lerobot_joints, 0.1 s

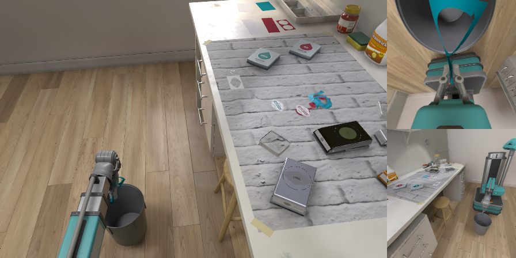R joints 8 55 55 1 -108 3, 576 -71 390, -30 6 -95, -18 -98 0, 2. Torso joints 77. Camera -92 -349 1447, 69 -8 -72, -13 -99 -2
{"j1.pos": 8.0, "j2.pos": 55.0, "j3.pos": 55.0, "j4.pos": 0.8, "j5.pos": -107.6, "j6.pos": 2.6, "grip.pos": 2, "t1.pos": 76.6}

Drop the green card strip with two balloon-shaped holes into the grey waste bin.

{"j1.pos": 8.0, "j2.pos": 56.1, "j3.pos": 56.1, "j4.pos": 0.8, "j5.pos": -108.2, "j6.pos": 2.6, "grip.pos": 0, "t1.pos": 48.7}
